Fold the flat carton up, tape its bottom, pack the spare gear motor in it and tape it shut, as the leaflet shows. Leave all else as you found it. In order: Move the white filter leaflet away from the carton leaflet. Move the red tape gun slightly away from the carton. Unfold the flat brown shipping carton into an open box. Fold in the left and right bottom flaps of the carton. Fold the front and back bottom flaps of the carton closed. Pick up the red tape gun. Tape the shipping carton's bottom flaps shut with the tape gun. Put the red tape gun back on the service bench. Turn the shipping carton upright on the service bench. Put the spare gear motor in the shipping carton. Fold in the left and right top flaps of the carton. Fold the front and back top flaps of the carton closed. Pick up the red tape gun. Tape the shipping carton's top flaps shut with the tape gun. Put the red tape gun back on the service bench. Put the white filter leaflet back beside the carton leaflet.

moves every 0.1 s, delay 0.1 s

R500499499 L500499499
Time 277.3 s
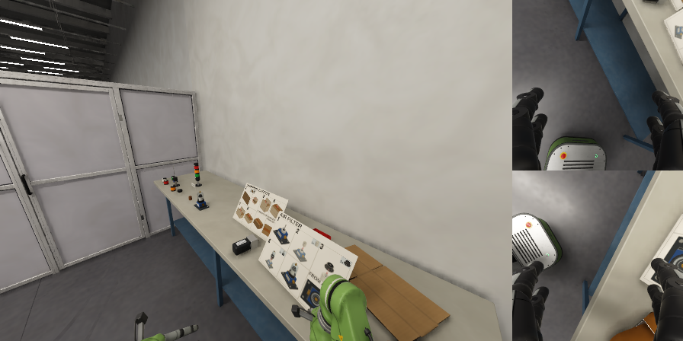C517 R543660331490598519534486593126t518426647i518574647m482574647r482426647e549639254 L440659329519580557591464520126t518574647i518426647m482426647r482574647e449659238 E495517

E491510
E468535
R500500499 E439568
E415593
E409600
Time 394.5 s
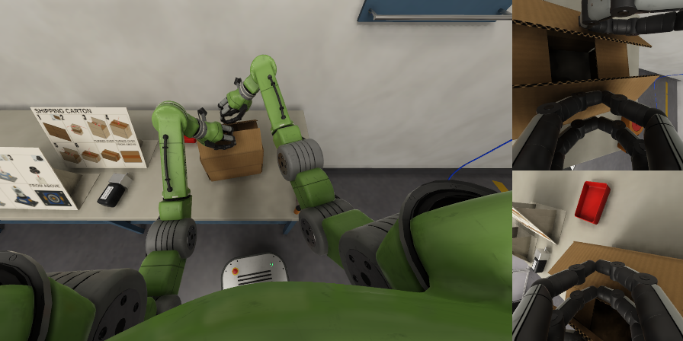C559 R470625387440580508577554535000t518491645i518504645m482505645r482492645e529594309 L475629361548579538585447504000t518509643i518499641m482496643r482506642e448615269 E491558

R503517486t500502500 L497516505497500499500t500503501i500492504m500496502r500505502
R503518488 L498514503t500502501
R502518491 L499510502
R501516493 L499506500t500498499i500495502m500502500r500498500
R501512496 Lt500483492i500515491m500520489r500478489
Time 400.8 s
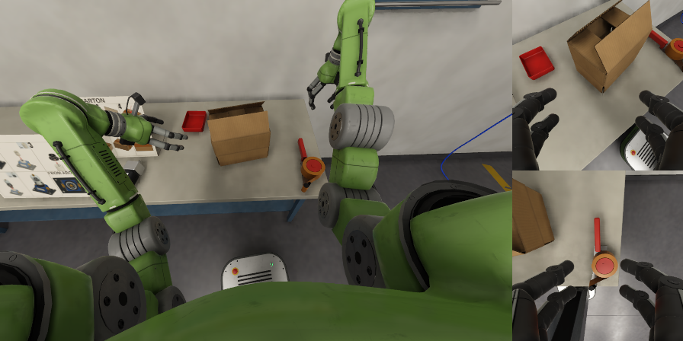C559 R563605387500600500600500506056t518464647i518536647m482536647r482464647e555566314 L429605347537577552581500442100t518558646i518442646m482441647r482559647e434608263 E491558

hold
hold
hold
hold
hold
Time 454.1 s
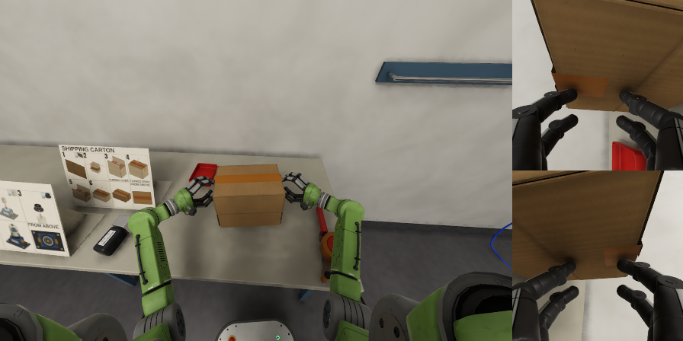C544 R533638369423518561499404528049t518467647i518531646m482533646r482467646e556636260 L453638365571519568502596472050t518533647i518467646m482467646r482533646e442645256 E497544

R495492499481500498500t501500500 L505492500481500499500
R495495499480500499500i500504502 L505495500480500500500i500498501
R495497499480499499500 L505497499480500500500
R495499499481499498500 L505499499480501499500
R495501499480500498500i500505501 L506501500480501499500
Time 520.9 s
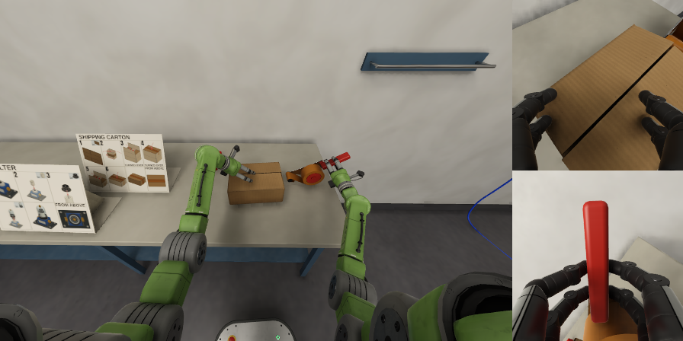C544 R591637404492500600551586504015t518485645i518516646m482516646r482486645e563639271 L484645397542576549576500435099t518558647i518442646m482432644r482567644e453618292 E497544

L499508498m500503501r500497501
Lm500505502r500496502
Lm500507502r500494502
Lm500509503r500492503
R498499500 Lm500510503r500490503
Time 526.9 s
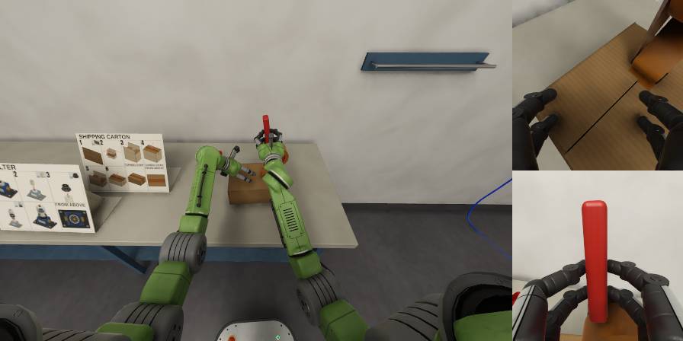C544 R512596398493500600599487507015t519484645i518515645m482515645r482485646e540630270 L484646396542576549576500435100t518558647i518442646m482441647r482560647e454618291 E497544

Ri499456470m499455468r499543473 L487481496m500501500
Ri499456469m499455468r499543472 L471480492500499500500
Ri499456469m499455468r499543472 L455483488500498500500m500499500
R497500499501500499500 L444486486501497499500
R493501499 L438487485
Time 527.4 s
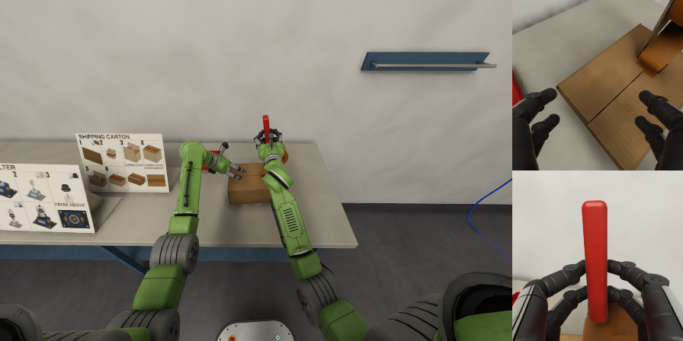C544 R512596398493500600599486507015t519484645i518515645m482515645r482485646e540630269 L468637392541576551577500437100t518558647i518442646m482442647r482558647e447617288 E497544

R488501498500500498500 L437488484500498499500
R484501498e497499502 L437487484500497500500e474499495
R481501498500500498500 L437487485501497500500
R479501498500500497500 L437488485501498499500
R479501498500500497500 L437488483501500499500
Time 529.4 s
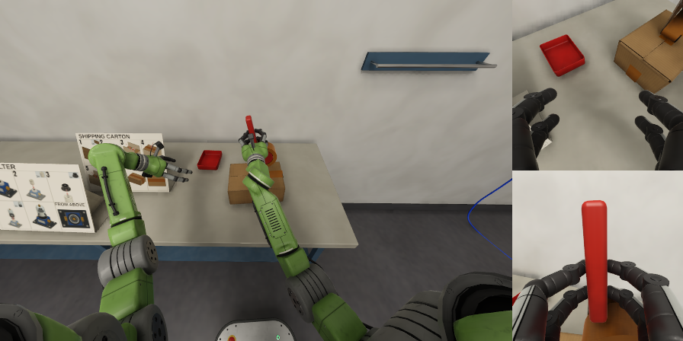C544 R498596397492500600598480507015t519484645i518515645m482516645r482485646e534628272 L418627380543573554579500438100t518558647i518442646m482442647r482558647e426612284 E497544

R478502497501500497500 L438487477504507496500
R477502497 L438488477504507496500
R478501498500500498500e494498503 L439488478503507497500e459476501
R480501498500500498500 L441487478503507497500
R481501498500500498500t500533480i500457470m500456469 L443487479503507497500
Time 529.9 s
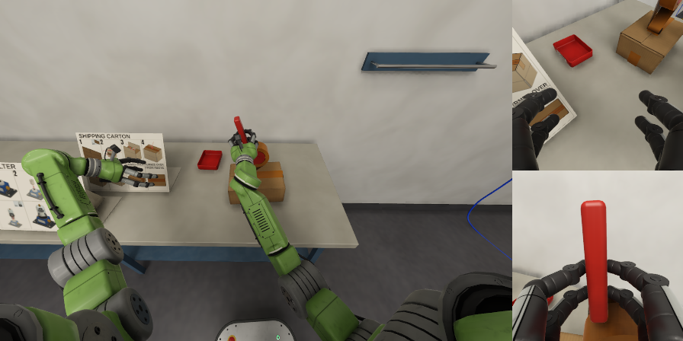C544 R487596396492500600597475507015t519484645i518515645m482516645r482485646e531627274 L388622369554566552570499429100t518558647i518442646m482442647r482558647e408602283 E497544

R481501498500500498500 L447488480503507498500
R479501497500500498500 L459490483503505499500
R479501497500500498500 L473493488502503499500
R480501497500500498500 L488497494
R481501498500500498500
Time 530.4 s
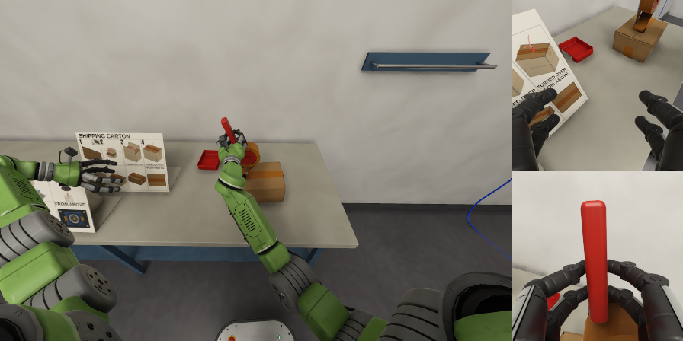C544 R477597395493500600595470507015t519484645i518515645m482516645r482485646e526626275 L366617361562561549563499422100t518558647i518442646m482442647r482558647e390585283 E497544

R481501498501500498500
R480500498501500498500
R479500497500500498500
R479500497500500498500
R480501497500500498500
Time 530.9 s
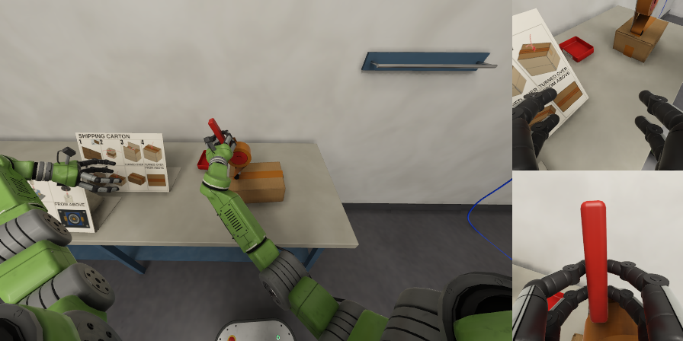C544 R465597394493500600594466507015t519484645i518515645m482516645r482485646e519624277 L366617361562561550563500422100t518558647i518442646m482442647r482558647e389584283 E497544

R481501497501500497500
R482501497501499496500
R483502498500499495500
R483502497500500495500
R483502497501500495500
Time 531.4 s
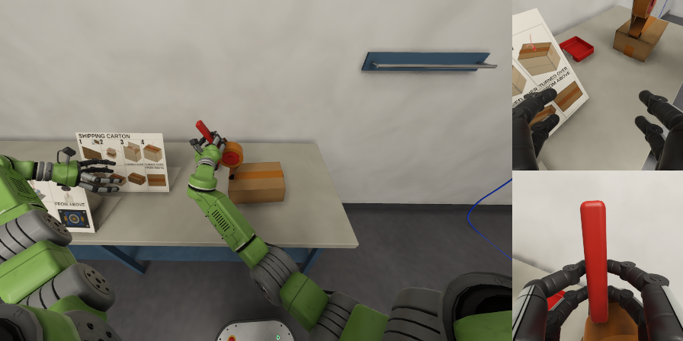C544 R455598394493500600590458507015t519484645i518515645m482516645r482485646e513621279 L366617361561561550563500422100t518558647i518442646m482442647r482558647e389584283 E497544

R482502497501500494500
R482502497501500494500
R481503497501500493500
R480501497501500492500t500533480m500456470r500543471
R480502497501499490500
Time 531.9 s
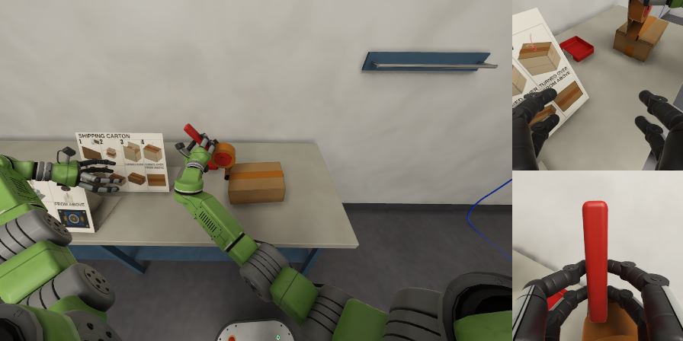C544 R445601393493500600585448506015t519485645i518515645m482515645r482484646e508618280 L366617361561561549563500422100t518558647i518442646m482442647r482558647e389584283 E497544

R480503496501499489500
R479504496501500490500
R480505496501500490500
R482507497501500489500
R483510497500500489500
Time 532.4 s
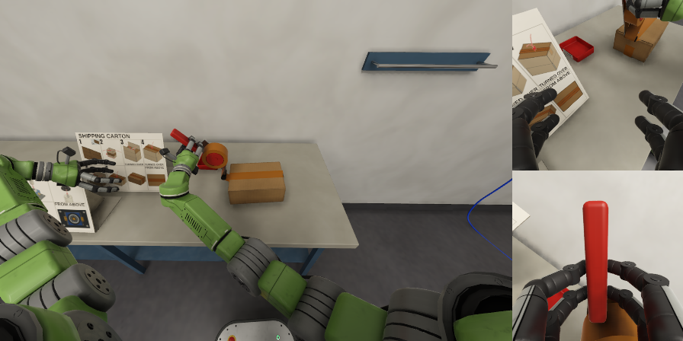C544 R434604392493499600575434505015t519485645i518515645m482515645r482484646e500613281 L366617361561561550563500422100t518558647i518442646m482442647r482558647e390584283 E497544

R485513498500500489500
R487516497501499488500
R488518497501499487500
R489517497501500488500
R491515498501500489500
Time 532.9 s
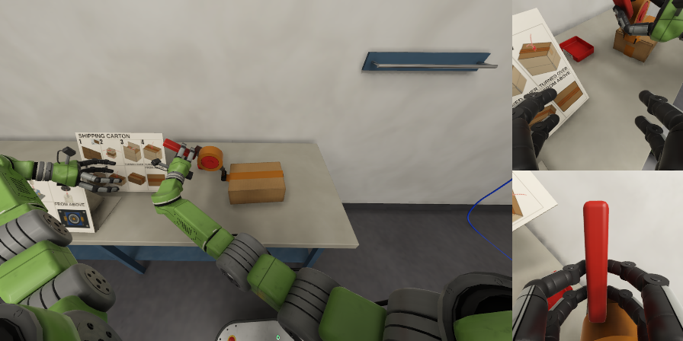C544 R426613391493500600560420504015t519485645i518515645m482515645r482484646e494609283 L366617361561561550563500422100t518558647i518442646m482442647r482558647e390584283 E497544

R494513498500500490500
R502508498500500493500
R509504498500500496500
R515501499500499497500
R516498500
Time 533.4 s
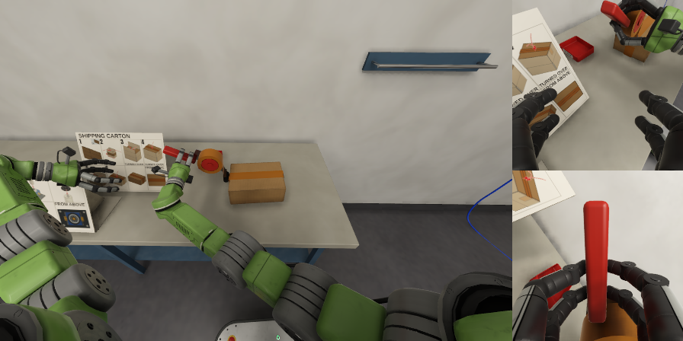C544 R426619391493500600551414504015t519485645i518515645m482515645r482484646e492607283 L366617361562561549563500422100t518558647i518442646m482442647r482558647e390584283 E497544

R514498499t499533480m500458471r500545470
R511498499m500460473
R507500499
R505502499
R504506499
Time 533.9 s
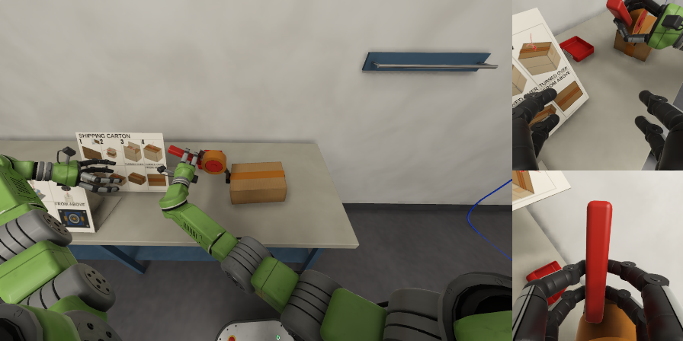C544 R430619392492500600552414504015t519484645i518515645m482513645r482482646e497612282 L366617361562561549563500422100t518558647i518442646m482442647r482558647e390584283 E497544

R504508499
R507506499500501500500
R511502499500501504500
R516496499500500508500
R519491500499500511500
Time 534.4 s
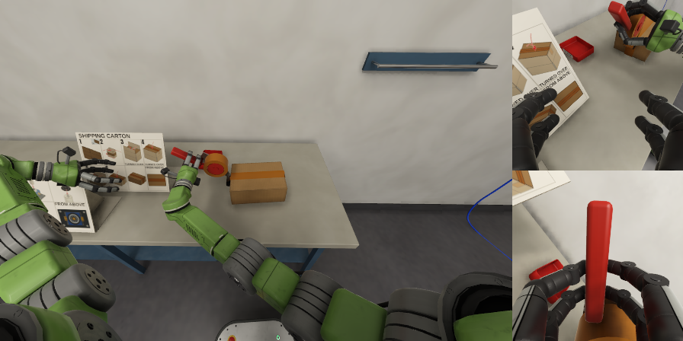C544 R432622392493500600557418504015t519484645i518515645m482513645r482482646e498614282 L366617361562561549563500422100t518558647i518442646m482442647r482558647e390584283 E497544

R520488500499500513500
R520487500499500514500i501457471r501547468e511505498
R519489500499500513500r501548467e511505498
R517488500500500512500e509504499
R513492499500500509500e506504499
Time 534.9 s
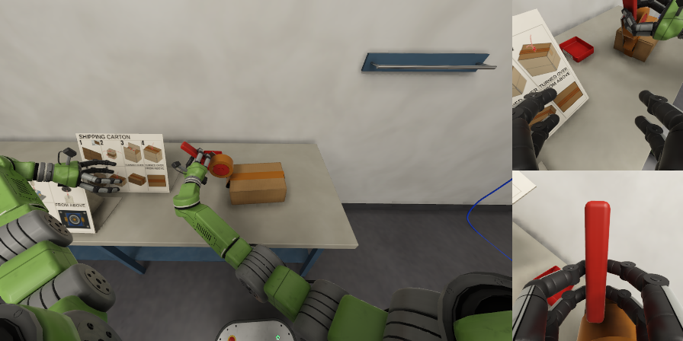C544 R441618393492500600576435506015t518484645i518515645m482513645r482482646e505620280 L366618361562561549563500422100t518558647i518442646m482442647r482558647e389585283 E497544

R509493499500500506500
R505495499
R503496499
hold
hold
hold
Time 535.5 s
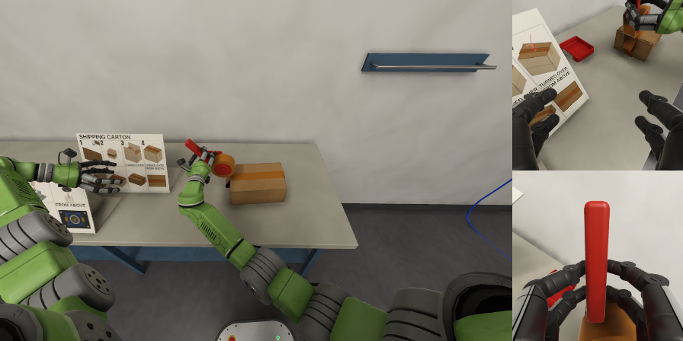C544 R444616393492500600581442506015t518484645i518515645m482514645r482483646e507622279 L366618361562561549563500422100t518558647i518442646m482442647r482558647e389585283 E497544

hold
R503498498 L503497497
R504498497 L504497496
hold
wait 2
R498497499
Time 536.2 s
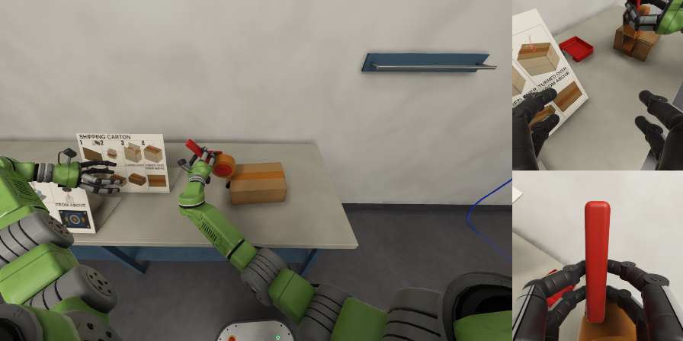C544 R445616392492500600581442506015t518484645i518515645m482513645r482483646e508623279 L366618360561561550563500422100t518558647i518442646m482442647r482558647e390585283 E497544

R493496498
R486494497500500498500
R481491496500500497500
R483484497500500499500
R490477498500500502500
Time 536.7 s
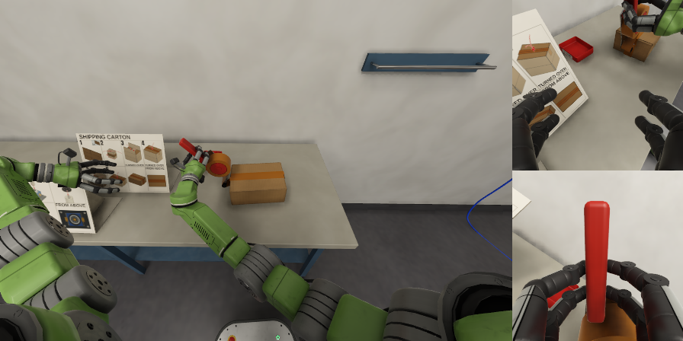C544 R438614392493500600580440506015t518484645i518515645m482514645r482483646e504620280 L366618360561561550563500422100t518558647i518442646m482442647r482558647e390585283 E497544

R502464499500500506500 L502498498
R513454499500500509500
R524453500499500511500
R532457500499500512500
R541467501499500512500
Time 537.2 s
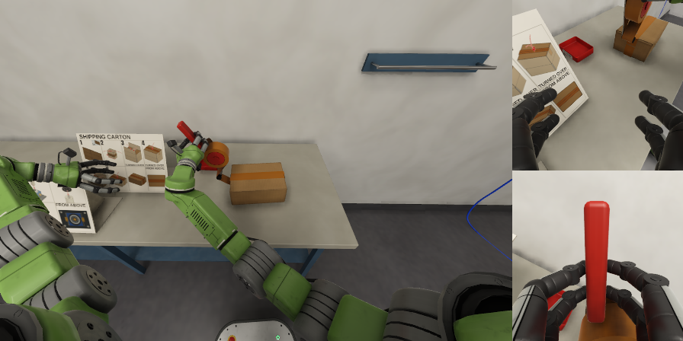C544 R442596392493500600588453507015t518484645i518515645m482514645r482483646e503616281 L366618360562561549563500422100t518558647i518442646m482442647r482558647e390585283 E497544

R548476502500500512500
R553483503500500511500
R555485503500501511500
R555486503499501511500
R555487503499501511500
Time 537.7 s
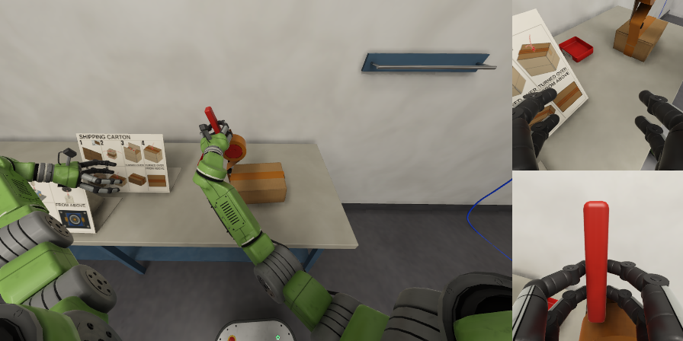C544 R470585394493500600597476507015t518484645i518515645m482514646r482483646e518622279 L366618360562561549563500422100t518558647i518442646m482442647r482558647e390585283 E497544

R556488503500500509500
R556492502500500507500
R556495502500501505500
R556498503500501504500
R557499503500500503500t500534479i501458472
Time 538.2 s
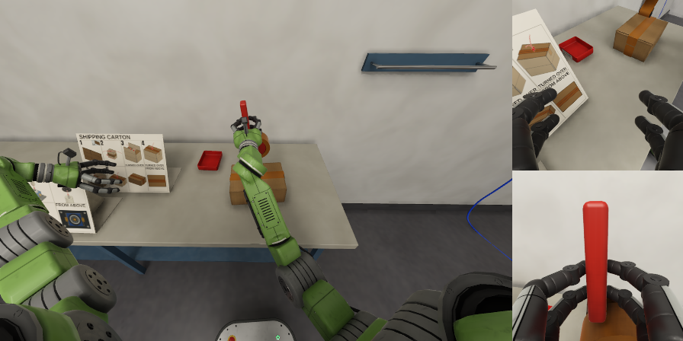C544 R495582396493500600599488507015t518484645i518515645m482515646r482484646e529625277 L366618360562561549563500422100t518558647i518442646m482442647r482558647e389585283 E497544

R557499503500500503500
R557499503500501503500
R556498503500501504500
R556499502500501504500
R556499502500501504500
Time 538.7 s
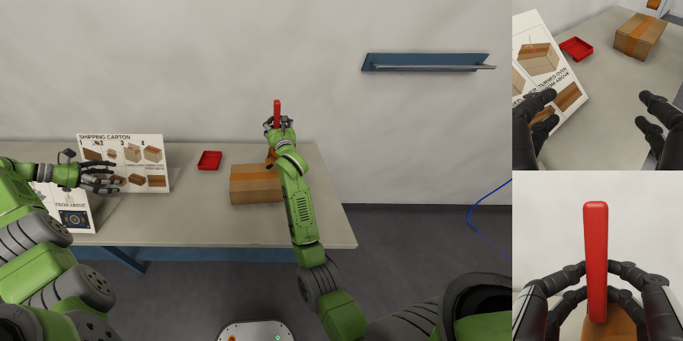C544 R523582398493500600600494507015t518485645i518515645m482515646r482484646e541627275 L366618360562561549563500422100t518558647i518442646m482442647r482558647e389585283 E497544

R554501501499500503500
R552504499497500502500
R545511494492501501500
R537519489487501500500
R531526485483501499500m500457470r500545467
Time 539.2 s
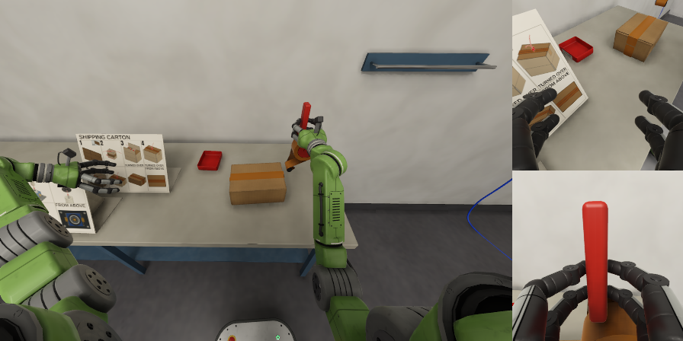C544 R550588397493510599600499507015t518485645i518515645m482515646r482484646e551627272 L366618360562561549563500422100t518558647i518442646m482442647r482558647e389585283 E497544

R528528483481500499500
R527529483480500499500
R527530483480500499500
R528531483480500498500
R527530483480500498500
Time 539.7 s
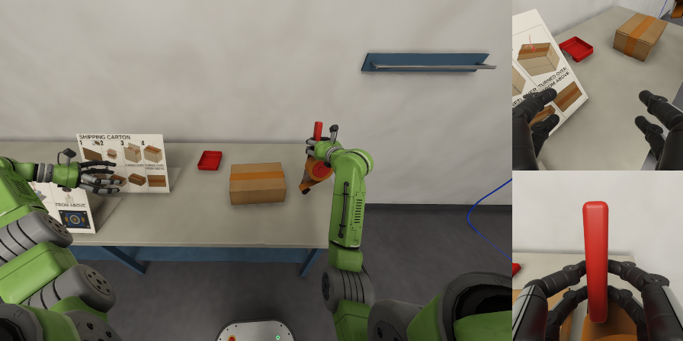C544 R562603390493540592600500507015t518485645i518515645m482515646r482484646e555624271 L366618360562561549563500422100t518558647i518442646m482442647r482558647e389585283 E497544

R527530484480501498500
R527530484480501498500
R526529484480500498500
R524527484481500499500
R519521488485500499500
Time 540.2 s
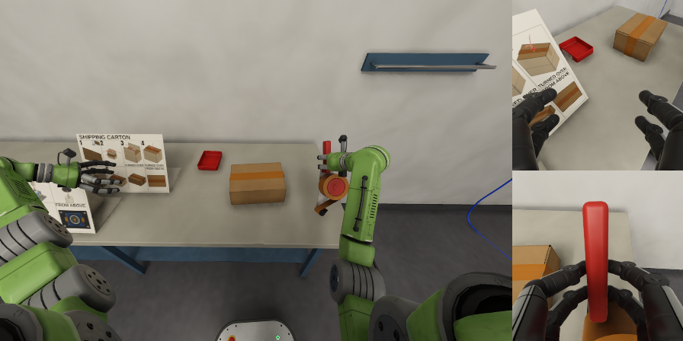C544 R576620381495568573600499507015t518485645i518515645m482515646r482484646e559619273 L366618360562561550563500422100t518558647i518442646m482442647r482558647e389585283 E497544

R513513492490500499500
R507505495
Re501493502
hold
R500499498498500500500
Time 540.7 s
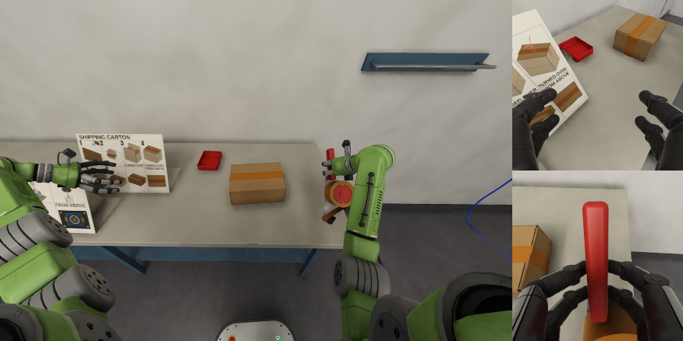C544 R580625378495576565600500507015t518485645i518515645m482515646r482484646e561616274 L366618360561561549563500422100t518558647i518442646m482442647r482558647e389585283 E497544

hold
R501498499
L503499499e503505501
Re500498501 L510501499499497501500e509516498
L519504500498495501500
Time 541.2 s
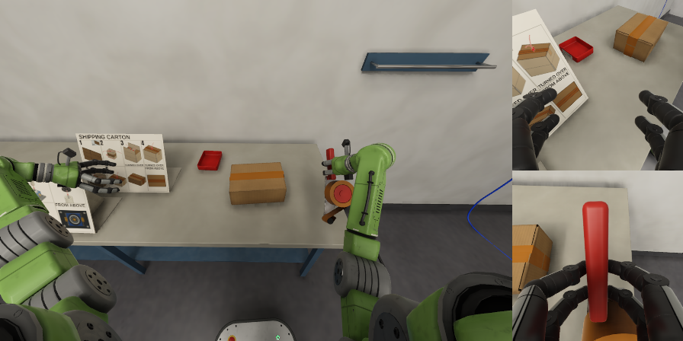C544 R580625379495577564600500507015t518485645i518515645m482515646r482484646e562615275 L367618361560562550564500423100t518558647i518442646m482442647r482558647e390587282 E497544

L533507501497491502500
L545511502497488502500
L555513503496485503500
L559513504495484503500
Re500497503 L561514504495484502500e550538486
